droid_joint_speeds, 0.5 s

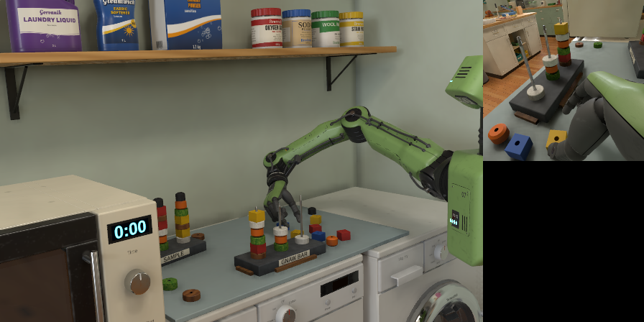R joints -36 118 76 76 118, 426 -387 66, -40 49 -78, 77 64 1, 31, tips 15 15 124, 15 79 125, 6 43 74, -10 40 66. Torso joints 525. Base. Camera 785 1086 508, -14 -98 -17, -99 15 -5

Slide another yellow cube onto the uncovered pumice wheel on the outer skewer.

[-0.01, -0.01, -0.02, 0.01, -0.01, 0.68, 0.000, 0.000, 0.000, 0.000, 0.000, 0.000, 0.000, 0.000, 0.000, 0.000, 0.000, 0.000, 0.000, 0.000, 0.000, 0.000]
